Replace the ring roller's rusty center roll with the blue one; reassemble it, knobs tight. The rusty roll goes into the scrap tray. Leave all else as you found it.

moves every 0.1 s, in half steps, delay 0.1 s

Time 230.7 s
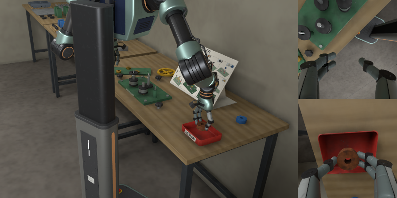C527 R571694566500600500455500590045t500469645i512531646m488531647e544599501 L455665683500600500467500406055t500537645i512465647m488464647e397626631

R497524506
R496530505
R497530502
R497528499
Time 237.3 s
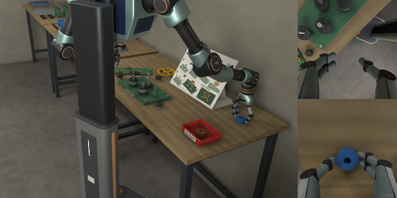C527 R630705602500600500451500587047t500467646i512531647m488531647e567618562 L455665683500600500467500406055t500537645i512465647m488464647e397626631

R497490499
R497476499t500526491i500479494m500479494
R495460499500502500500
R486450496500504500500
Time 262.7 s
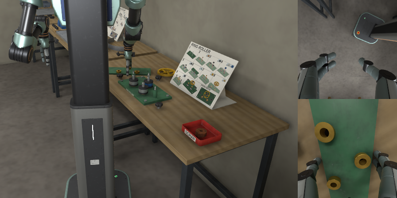C527 R473707769500600500502500600126t500427644i512571646m488570646e483620695 L356665690500600500544500410055t500537645i512465647m488464647e352626613

Rt500506501i500493501m500493501
Rt500506501m500493501
Ri500494501m500493501
Rt500505501i500494501m500494501
R501504495498500501500t500504501m500499501
Rt500501501i500494501
Rt500500501
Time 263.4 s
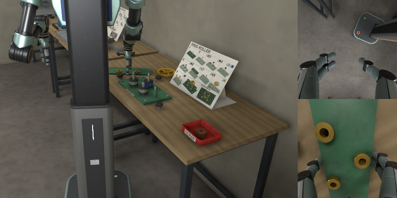C527 R473707769500600501502499600118t500431645i512566646m488566646e483620695 L356665690500600500544500410055t500537645i512465647m488464647e352626613

Rt500507502m500494501
Rt500518503i500488502m500486502
Rt500529503i500480503m500478503
Rt500531503i500477503m500476503
Ri500476503m500475503
R500502496
R501498495t500530502
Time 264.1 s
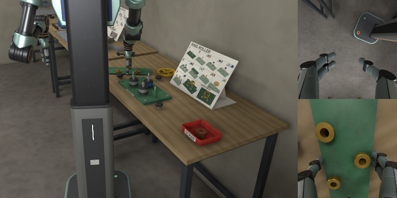C527 R473707769500600500502500600114t500433646i512564646m488564647e483620695 L356665690500600500544500410055t500537645i512465647m488464647e352626613

R501492495
R501484495
R500472496
R499458498
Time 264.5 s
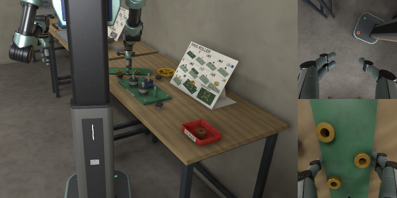C527 R474706768500600499502501600114t500433646i512564647m488564647e483621694 L356665690500600500544500410055t500537645i512465647m488464647e352626613

R498446501
R499436498
R498432501
R500440500
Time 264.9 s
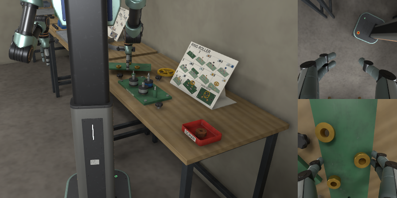C527 R473696769500600500502500600114t500433646i512564647m488564647e484622691 L356665690500600500544500410055t500537645i512465647m488464647e352626612

R499442498
R501442497
R501442497
R501442497
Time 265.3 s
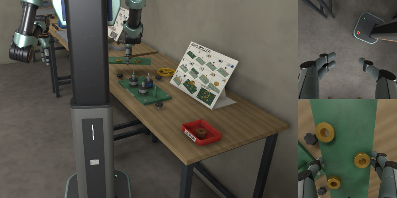C527 R473684769500600500502500600114t500433646i512564647m488564647e484623689 L356665690500600500544500410055t500537645i512465647m488464647e352626612

R500442496500502500500
R501442490
R506442478500506500500
R512446465500512500500
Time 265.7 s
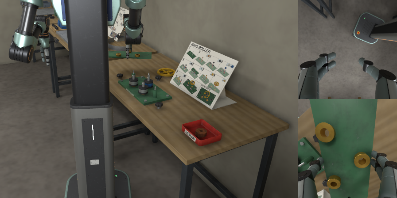C527 R474673767500600500504500600114t500433646i512564647m488564647e484624688 L356665690500600500544500410055t500537645i512465647m488464647e352626612

R516460452500518500500
R520474438500524500500
R524486429497526499500
R525492431499526498500
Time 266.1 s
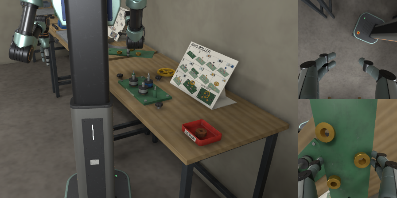C527 R478669756500600500518500598114t500433646i512564647m488564647e487627680 L356665690500600500544500410055t500537645i512465647m488464647e352626612

R525496431500526500500
R523496432500526500500
R525496431500526500500
R522496430498526501500
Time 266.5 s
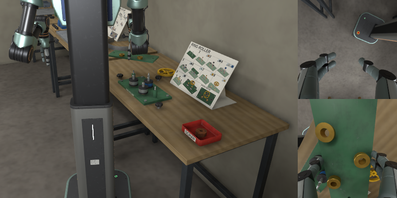C527 R483670742500600500538500592114t500433646i512564647m488564647e493631667 L356665690500600500544500410055t500537645i512465647m488464647e352626612

R524496429498526501500
R524496429500526500500
R524498429499526498500
R524498429499526498500
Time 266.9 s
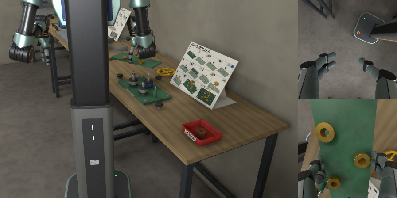C527 R489671726500600500556500583114t500433646i512564647m488564647e502631652 L356665690500600500544500410055t500537645i512465647m488464647e352626613

R522496430500526500500
R524496429498526501500
R523496432498524501500
R524498429500526500500
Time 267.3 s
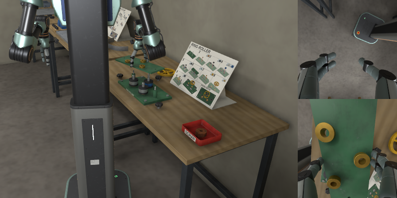C527 R494672711500600500572500570114t500433646i512564647m488564647e514627637 L356665690500600500544500410055t500537645i512465647m488464647e352626613

R524498429500526500500
R524496429500526500500
R520494438500522500500
R513494454498516501500
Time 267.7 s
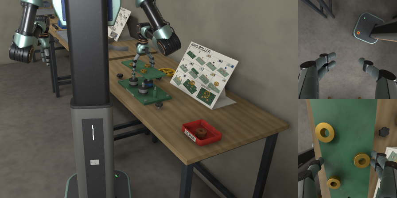C527 R500673696500600500584500554114t500433646i512564647m488564647e531615625 L357665690500600500544500410055t500537645i512465647m488464647e352626613

R505494472498510501500
R500492488
hold
R497492499500500500500
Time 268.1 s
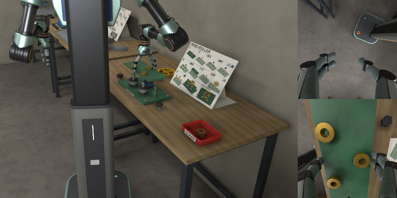C527 R502674691500600500587500549114t500433646i512564647m488564647e538608622 L357665690500600500544500410055t500537645i512465647m488464647e352626613

hold
hold
hold
hold
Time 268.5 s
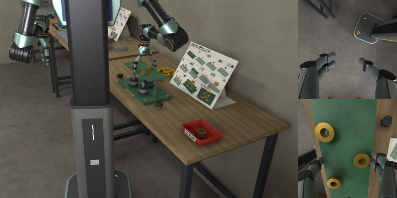C527 R502674691500600500587500549114t500433646i512564647m488564647e539607622 L357665690500600500544500410055t500537645i512465647m488464647e352626613

hold
R495492499
hold
R495490499
hold
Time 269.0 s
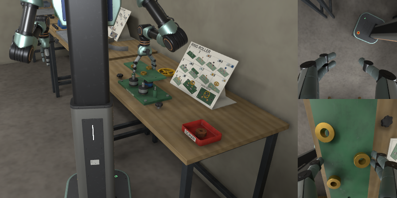C527 R501674691500600499587500549114t500433646i512564647m488564647e538608621 L357665690500600500544500410055t500537645i512465647m488464647e352626613

hold
R499496498
R499502498
R498504497502502499500
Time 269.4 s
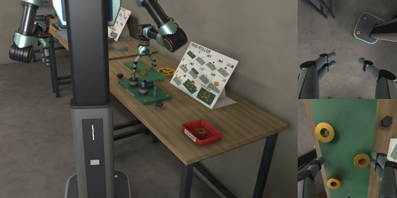C527 R501674691500600499587500549114t500433646i512564647m488564647e537608621 L357665690500600500544500410055t500537645i512465647m488464647e353626613

R498502497
R498504497
R497506499
R497508499
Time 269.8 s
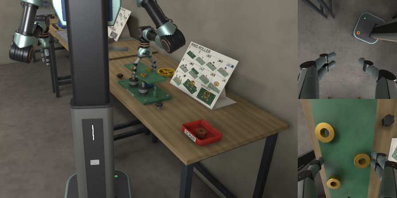C527 R501677691500600500588500548114t500433646i512564647m488564647e533610619 L357665690500600500544500410055t500537645i512465647m488464647e353626613

R497510499
R497514499
R498516497
R498516497
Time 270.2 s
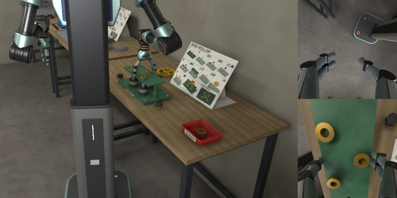C527 R501681691500600500588500548114t500433646i512564647m488564647e530612618 L357665690500600500544500410055t500537645i512465647m488464647e352626613

R497514499501500502500
R497514499
R499514498
R499512498
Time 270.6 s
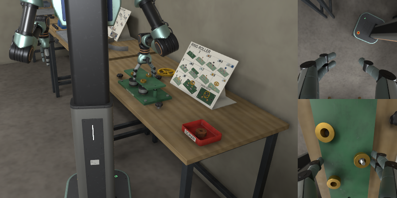C527 R501688691500600500588500548114t500433646i512564647m488564647e526614617 L357665690500600500544500410055t500537645i512465647m488464647e352626613

R497510499
R497504499
hold
hold
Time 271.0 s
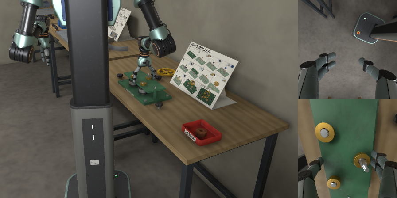C527 R501691691500600501588500548114t500433646i512564647m488564647e524615617 L356665690500600500544500410055t500537645i512465647m488464647e352626613

hold
R499500498t500514502i500488502m500488502
Rt500501500i500500501m500500501
Rt500499500i500502500m500502500
Rt500498500i500502500m500502500
